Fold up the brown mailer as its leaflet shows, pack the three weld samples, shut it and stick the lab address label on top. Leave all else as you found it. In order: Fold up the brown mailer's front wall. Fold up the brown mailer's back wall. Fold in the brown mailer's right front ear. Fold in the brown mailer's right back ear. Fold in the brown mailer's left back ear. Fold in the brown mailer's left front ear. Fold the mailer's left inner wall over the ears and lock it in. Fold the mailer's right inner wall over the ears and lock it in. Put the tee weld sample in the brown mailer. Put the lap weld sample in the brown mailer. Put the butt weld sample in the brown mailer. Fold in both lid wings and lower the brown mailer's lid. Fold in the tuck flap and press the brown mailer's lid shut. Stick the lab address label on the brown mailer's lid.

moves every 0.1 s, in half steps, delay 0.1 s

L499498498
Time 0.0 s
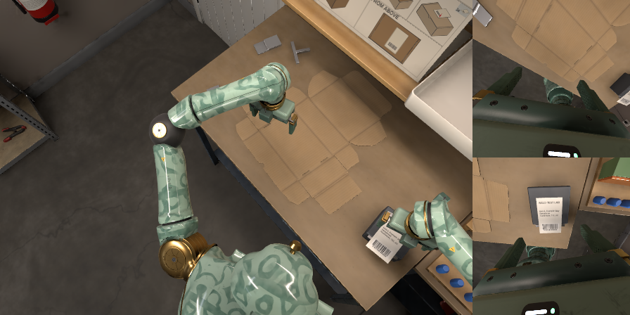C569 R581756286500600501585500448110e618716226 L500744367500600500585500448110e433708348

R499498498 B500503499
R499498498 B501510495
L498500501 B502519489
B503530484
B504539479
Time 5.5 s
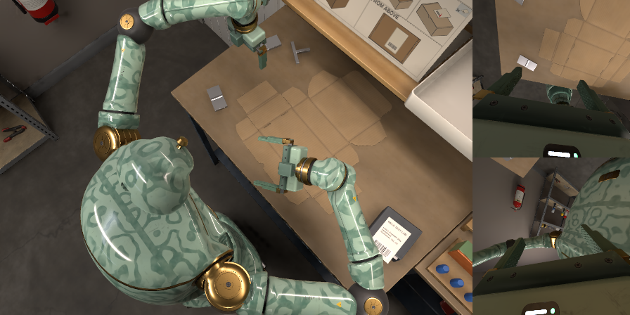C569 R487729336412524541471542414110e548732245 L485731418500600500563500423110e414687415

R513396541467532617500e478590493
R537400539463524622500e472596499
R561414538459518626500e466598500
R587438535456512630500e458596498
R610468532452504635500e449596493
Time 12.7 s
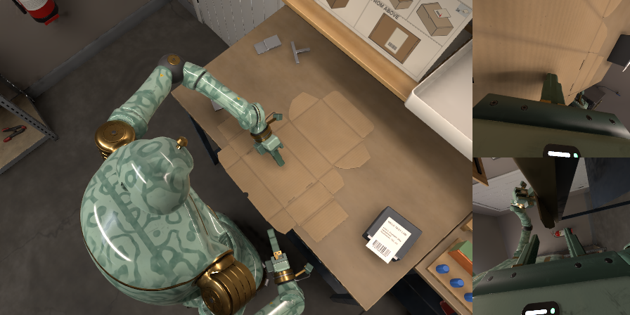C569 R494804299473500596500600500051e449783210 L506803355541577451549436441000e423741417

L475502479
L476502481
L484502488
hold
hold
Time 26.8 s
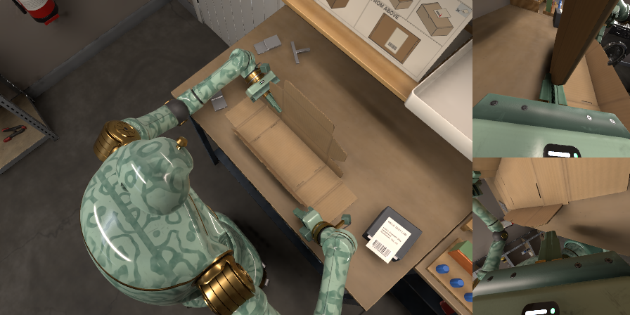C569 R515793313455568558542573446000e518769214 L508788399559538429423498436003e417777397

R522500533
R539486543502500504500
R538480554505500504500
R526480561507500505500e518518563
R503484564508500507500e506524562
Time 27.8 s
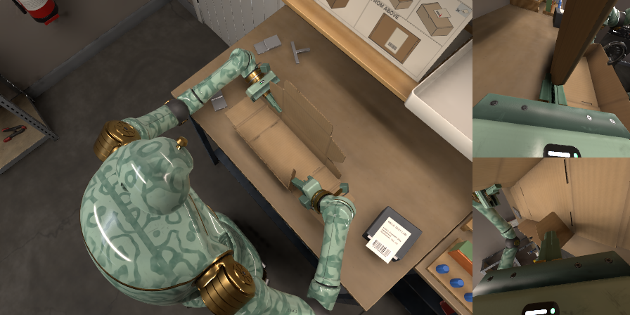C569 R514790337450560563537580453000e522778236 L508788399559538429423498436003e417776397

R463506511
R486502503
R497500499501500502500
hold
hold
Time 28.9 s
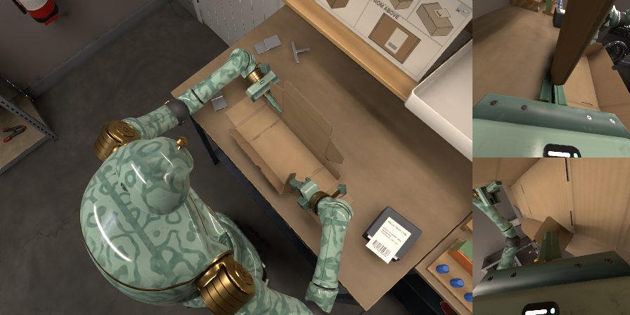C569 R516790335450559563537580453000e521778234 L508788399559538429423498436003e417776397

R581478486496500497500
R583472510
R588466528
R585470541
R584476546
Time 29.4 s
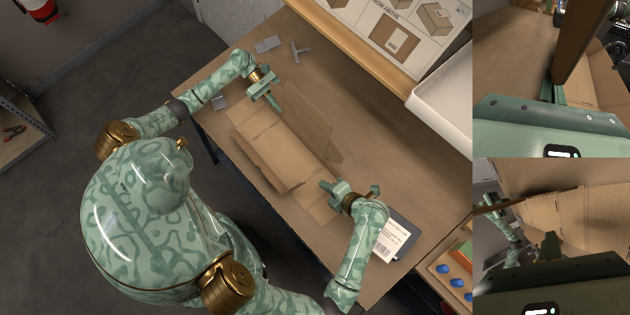C569 R541783334451562562538579451000e533767242 L508788399559538429423498436003e417776397

R572488550499500498500e525478580
R561500551498500496500e516480580
R540514540
R521524527498502496500
R502540517498502496500
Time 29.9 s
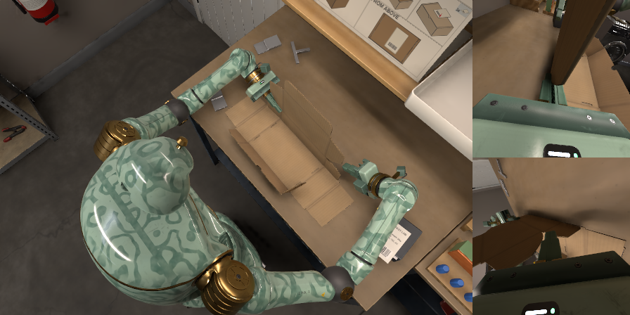C569 R556782345451562561539578451000e537762257 L508788399559538429423498436003e417776397

R490548512
R480542501501502497500
R475526491505504493500
R460512476512508489500
R447506469518510488500
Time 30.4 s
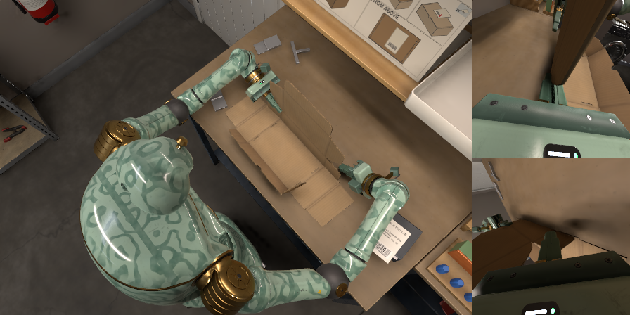C569 R554791346454564562540577451000e534767257 L508788399559538429423498436003e417776397

R439504476520512487500
R439502492520510487500e441552445
R440502514520510487500e440550473
R443504533520510487500
R456504549517510489500
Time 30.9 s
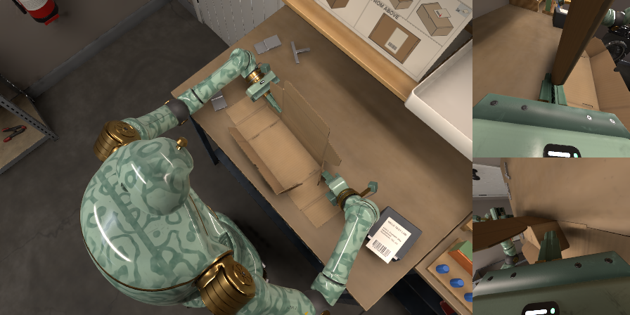C569 R538792344470555578546580461000e518782241 L508788399558539429423498436003e417776397

R475504559512508489500
R488502563509506491500
R492502561507504492500
R497498538
R499500514
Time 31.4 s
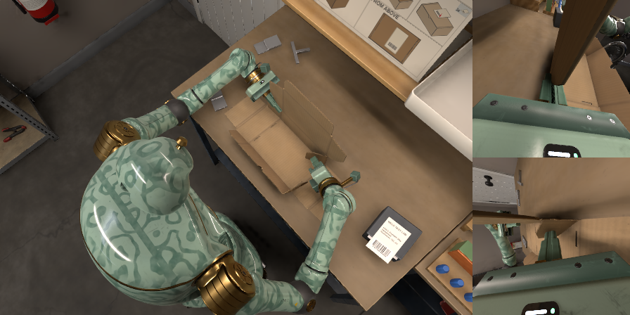C569 R533793357479550584551579466000e513786249 L508788399559539429423498436003e417776397

hold
hold
hold
R501496497
R501486481494504492500
R501472463487508484510e510492472
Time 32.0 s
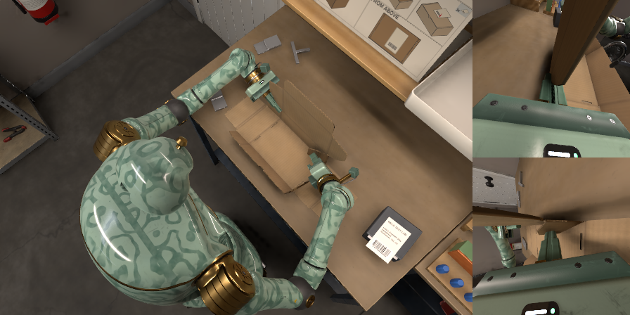C569 R533793358480550584551579465000e514786249 L508788399559538429423498436003e417776397

R498460442479512473508e519484460
R494454433472514465525
R481462435465516460500
R473472444462518459540
R467482452459518458524e533478532
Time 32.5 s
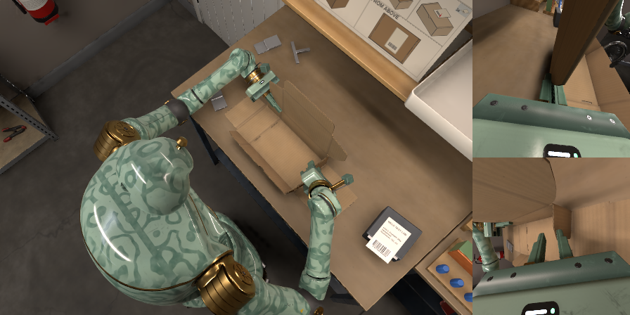C569 R531784345503568573563556446025e519782242 L508788399559539429423498436003e417776397

R467486456459518458512e527484554
R472488465468516465500
R481490476477510474500
R489496488486506487500
hold
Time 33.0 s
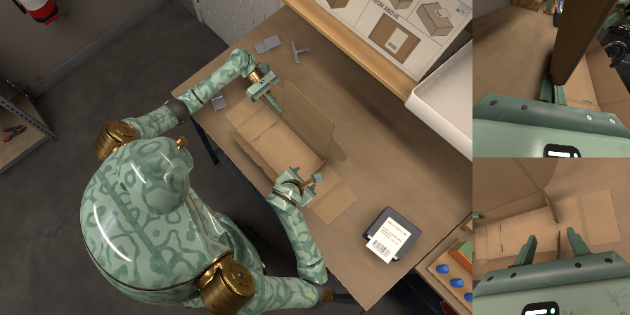C569 R524780335536580549565516426060e525777252 L508788399559539429423498436003e417776397

hold
hold
R504524503495500496500
R506550506492502489495
R507574510490502485500
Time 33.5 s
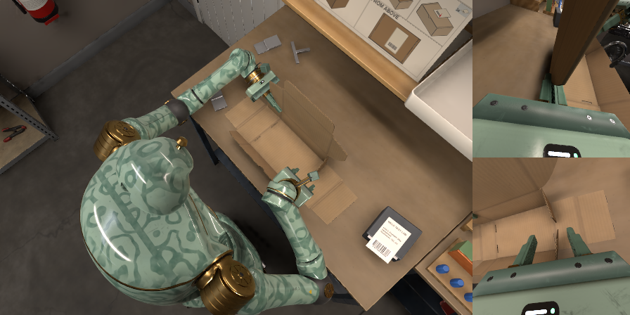C569 R524784335540580544564510424060e523779254 L508788399559539429423498436003e417776397

R508582511489504483493
R509568513
R510546515497500495492
R517520518
R521506523500500500489
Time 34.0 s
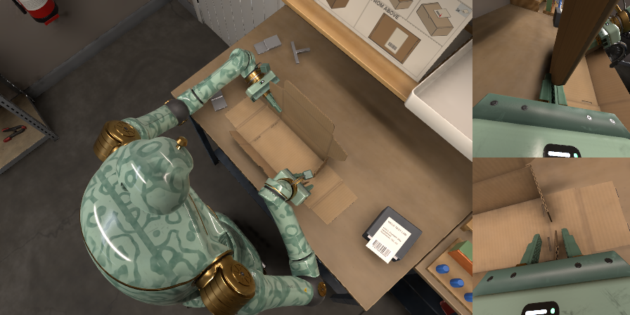C569 R527799339548579538563499422041e521781254 L508788399559539429423498436003e417776397

R524506528
R525508530500500500490e514488518
R524512528
R520514525
R511512517
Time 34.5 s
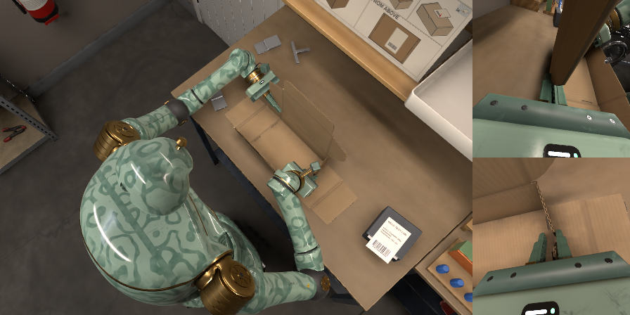C569 R532799344547580538563499423020e524778258 L508788399559539429423498436003e417776397

hold
R501506502504502498500
R501506502
hold
R501508502501502497480
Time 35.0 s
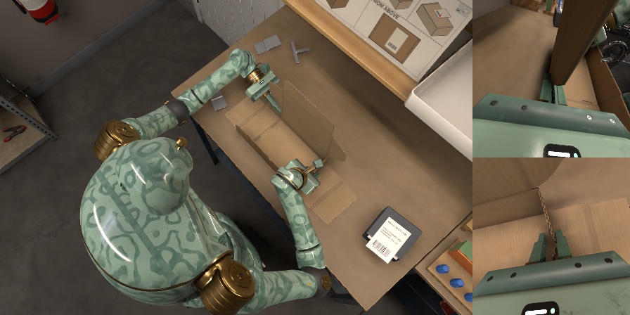C569 R534800346547580538563500423020e524778258 L508788399559539429423498436003e417776397

R501510502
R501512502
hold
R500514500 L502504499502500499521
hold
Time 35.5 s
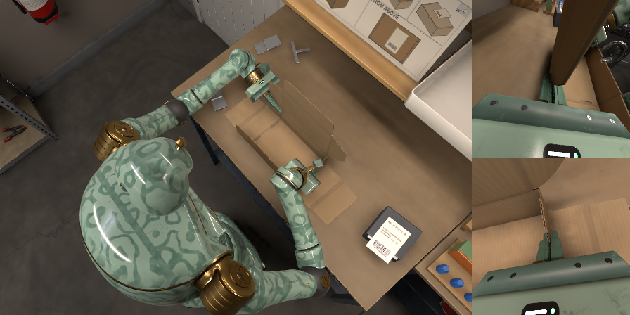C569 R534800346547579538563500422003e524778259 L508788399559539429423499436003e417776397

hold
hold
L496498502
L486490516
L471480536
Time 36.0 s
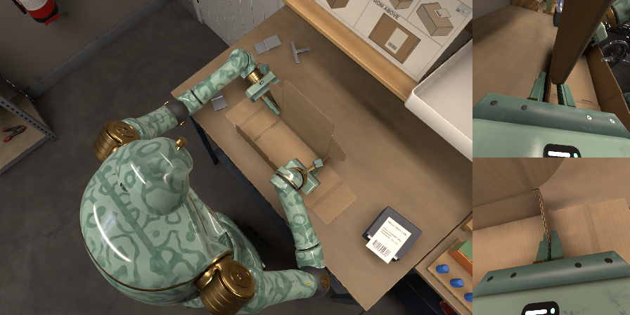C569 R534800346547579538563500422003e524778259 L507788400559539429423499436024e416776398

L456470558
L445464570499500503500
L452468562492494511500
L468480547485486524495
L490498528473472544500
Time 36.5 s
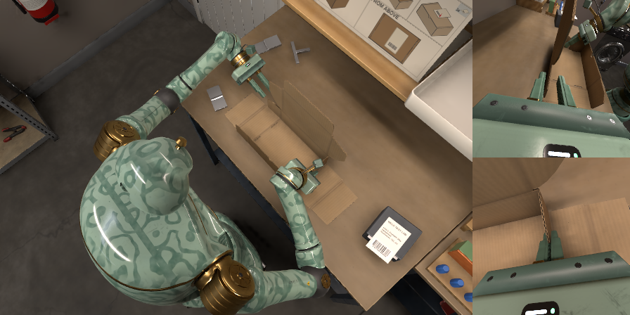C569 R534800346547579538563500422003e524778259 L496781414559540430427490432018e409770407

L504510520464460560494e490484515
L512516514458452570500
L515518510456452574496
L514518509454450575500
L512518510456450574493
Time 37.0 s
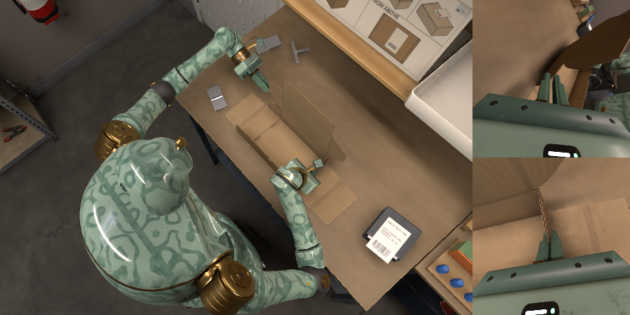C569 R534800346547579538563500422003e524778259 L498784418558553437482434428007e408764411

L514520504459452572500
L515524499462456565500
L521528484474468548500
L525530471489482526500
L515524465500492509500
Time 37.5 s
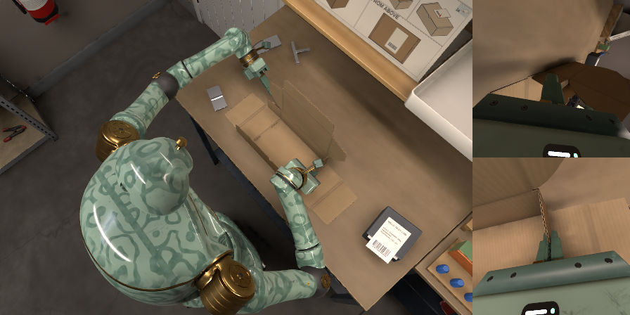C569 R534800346547579538563500422003e524778259 L501790416550562439537422450000e412759413

L495514466504494498500
L471508463507492487500
L460504455508490477500
L465502446509490475500
L480502441508490477500e428544468
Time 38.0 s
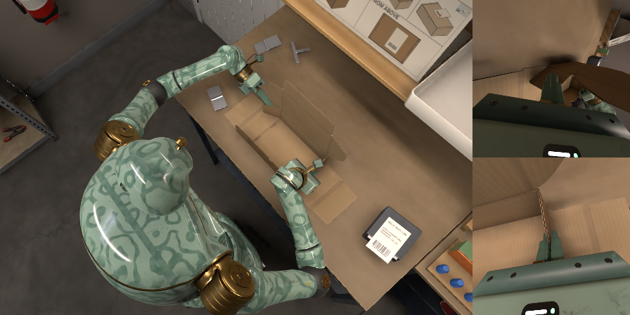C569 R534800346547579539563500423003e524778259 L496793404561559448533421449000e395768410

L501504438508490477500e455544463
L520504439508490477500
L538502452508492482500
L552502465509494486500
L559502475506494490500
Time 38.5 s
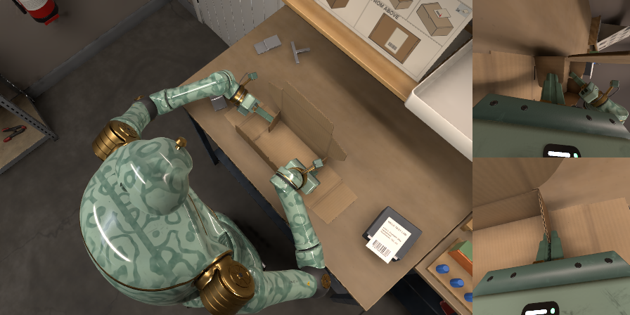C569 R534800346547579539563500422003e524778259 L501794392574552457525420445000e389776402

L557502483504494491500
L538500491
hold
hold
hold
